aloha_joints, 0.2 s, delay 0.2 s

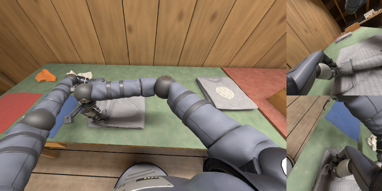R joints 79 -7 -88 82 66 -76 28, 438 183 856, -8 -30 -95, 48 83 -30, 0, tips 14 38 123, 21 49 125, 3 46 125, -13 46 122, -28 49 109. L joints 66 21 -54 31 124 -85 -85, 640 126 855, -13 -51 -85, -10 86 -50, 1, tips 14 -38 125, 20 -54 127, 3 -53 127, -13 -49 122, -28 -49 109. Torso joints 627. Base. Head -12 48. Camera 128 -16 1337, 65 -14 -74, -21 -98 0
[1.153, 0.362, -0.940, 0.548, 2.163, -1.490, -1.476, 0.01, 0.014, -0.038, 0.125, 0.020, -0.054, 0.127, 0.003, -0.053, 0.127, -0.013, -0.049, 0.122, -0.028, -0.049, 0.109, 1.386, -0.130, -1.537, 1.424, 1.155, -1.330, 0.486, 0.00, 0.014, 0.038, 0.123, 0.021, 0.049, 0.125, 0.003, 0.046, 0.125, -0.013, 0.046, 0.122, -0.028, 0.049, 0.109, 0.627, 0.000, 0.000, 0.000, -0.208, 0.838]

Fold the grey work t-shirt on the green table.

[1.162, 0.340, -0.938, 0.482, 2.161, -1.512, -1.512, 0.00, 0.020, -0.076, 0.106, 0.019, -0.031, 0.116, 0.005, -0.041, 0.120, -0.013, -0.046, 0.122, -0.028, -0.049, 0.109, 1.379, -0.142, -1.545, 1.409, 1.141, -1.322, 0.487, 0.00, 0.019, 0.069, 0.108, 0.019, 0.030, 0.116, 0.005, 0.039, 0.120, -0.013, 0.046, 0.122, -0.028, 0.049, 0.109, 0.627, 0.000, 0.000, 0.000, -0.208, 0.837]
